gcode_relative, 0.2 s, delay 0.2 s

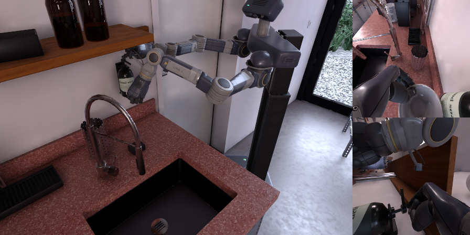R 727 241 1328, 96 7 -26, 13 75 65, 0, tips 21 44 80, 17 48 124, 6 44 74, -10 40 66, -22 39 60. L 684 353 1168, 32 -48 -82, -40 -85 34, 0, tips 15 -40 124, 20 -54 125, 2 -51 124, -13 -46 121, -27 -50 109. Camera 418 1282 1705, 5 -82 -57, -100 -5 -2

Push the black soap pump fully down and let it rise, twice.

T1 G91 G1 X-0.5 Y-0.2 Z0.0
T2 M100 (ring) -0.2 0.2 0.2
